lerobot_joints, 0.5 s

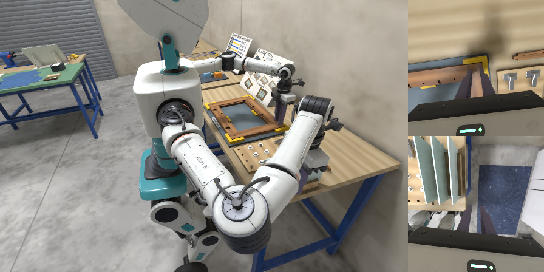R joints 88 78 -74 120 -84 102 43, 366 -357 131, 0 0 -100, -1 -100 0, 24. L joints 89 19 -93 66 -89 86 53, 569 121 44, 0 0 -100, 11 -99 0, 24. Torso joints 336. Base. Camera 63 -720 629, 10 81 -58, 98 -18 -7
{"right_j1.pos": 87.7, "right_j2.pos": 77.7, "right_j3.pos": -74.3, "right_j4.pos": 119.5, "right_j5.pos": -83.9, "right_j6.pos": 101.8, "right_j7.pos": 42.7, "right_grip.pos": 19, "left_j1.pos": 89.5, "left_j2.pos": 19.4, "left_j3.pos": -93.4, "left_j4.pos": 66.0, "left_j5.pos": -88.9, "left_j6.pos": 86.5, "left_j7.pos": 52.7, "left_grip.pos": 19, "t1.pos": 335.5, "forward.pos": 0.0, "left.pos": 0.0, "turn_left.pos": 0.0}

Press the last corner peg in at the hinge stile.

{"right_j1.pos": 87.2, "right_j2.pos": 67.1, "right_j3.pos": -78.7, "right_j4.pos": 134.1, "right_j5.pos": -84.6, "right_j6.pos": 97.0, "right_j7.pos": 64.3, "right_grip.pos": 19, "left_j1.pos": 95.9, "left_j2.pos": 36.7, "left_j3.pos": -93.6, "left_j4.pos": 87.4, "left_j5.pos": -84.9, "left_j6.pos": 89.9, "left_j7.pos": 55.4, "left_grip.pos": 19, "t1.pos": 332.7, "forward.pos": 0.0, "left.pos": 0.0, "turn_left.pos": 0.0}
